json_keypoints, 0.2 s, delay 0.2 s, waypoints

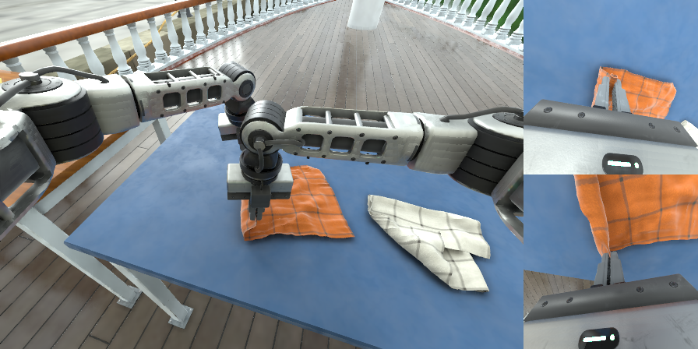R 393 25 885, -1 8 -100, 12 -99 -8, 2. L 595 57 884, 17 -6 -98, 11 -99 8, 8. Base. Head 2 45. Camera 121 3 1272, 71 3 -71, 4 -100 0
{"right": {"points": [393.6, 15.7, 1004.2, 391.2, 36.0, 885.4, 393.8, 13.9, 883.7]}, "left": {"points": [573.8, 64.0, 1001.9, 596.4, 43.3, 885.0, 593.2, 70.8, 882.9]}, "base": [0.0, 0.0, 0.000], "head": [0.036, 0.787]}

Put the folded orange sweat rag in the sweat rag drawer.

{"right": {"points": [400.9, -27.9, 980.1, 397.9, -6.6, 861.6, 400.2, -26.4, 859.7]}, "left": {"points": [580.4, 24.5, 977.7, 600.5, 6.9, 860.1, 597.7, 31.1, 858.5]}}
